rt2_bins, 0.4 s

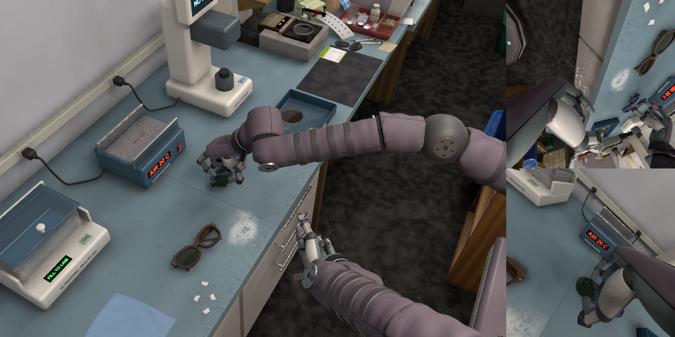R 851 -21 958, 2 0 -100, 100 6 2, 20, tips 15 16 122, 15 66 123, 7 37 66, -9 36 58, -23 35 52. L 596 53 1017, 72 -69 5, -4 4 100, 18, tips 15 -18 139, 15 -67 141, 7 -35 80, -9 -32 70, -22 -32 62. Camera 380 660 1891, 33 -59 -73, -87 -49 0

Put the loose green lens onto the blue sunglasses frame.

0 140 85 125 129 126 140 244 128 128 128 128 128 128 128 128 128 128 128 128 128 128 128 129 92 128 128 129 138 215 128 128 128 128 128 128 128 128 128 128 128 128 128 128 128
